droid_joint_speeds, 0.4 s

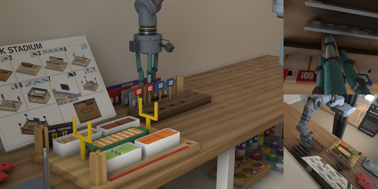R joints 6 -18 70 61 -15 57 -57, 686 81 70, 0 0 -100, 80 -59 0, 30. Torso joints 911. Base. Camera -335 1132 456, 68 -68 -27, -71 -71 0

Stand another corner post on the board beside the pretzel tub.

[0.01, -0.01, -0.22, 0.08, -0.05, 0.16, -0.05, 0.80, 0.000, 0.000, 0.000, 0.000]
